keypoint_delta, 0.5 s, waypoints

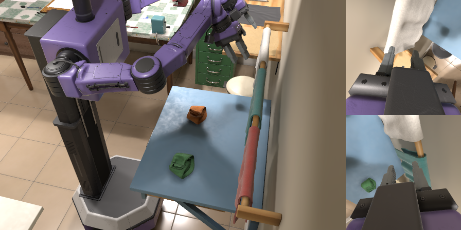R 218 680 993, 51 83 -24, 73 -56 -38, 40. L 280 678 1186, 64 77 -9, -77 64 4, 39. Base. Camera 1865, -2 70 72, 100 3 0

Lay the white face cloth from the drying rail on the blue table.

R546499534527491508528482530 L524516539535478481518463467 B500500500
